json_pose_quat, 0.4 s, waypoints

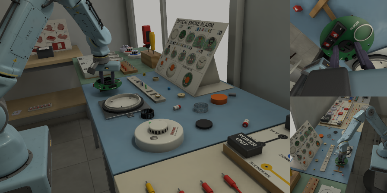R 441 311 58, -3 13 -99, 91 -41 -8, 36. Base. Camera 301 -716 384, 28 88 -38, 94 -34 -9
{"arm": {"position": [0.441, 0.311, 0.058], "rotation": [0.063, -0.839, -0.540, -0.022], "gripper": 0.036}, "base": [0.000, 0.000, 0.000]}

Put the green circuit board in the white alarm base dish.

{"arm": {"position": [0.449, 0.227, 0.070], "rotation": [0.037, -0.665, -0.746, 0.000], "gripper": 0.028}}
